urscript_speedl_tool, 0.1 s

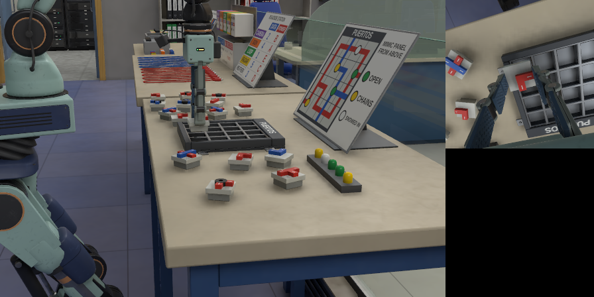R -59 278 1289, -1 100 0, -17 0 99, 46. Base. Camera 1217, 0 27 96, 100 0 0

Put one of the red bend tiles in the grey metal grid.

speedl(in_tool([-0.002, 0.003, 0.011, 0.00, 0.00, 0.00]), a=5)
rq_move(191)
set_base([0.000, 0.000, 0.00])
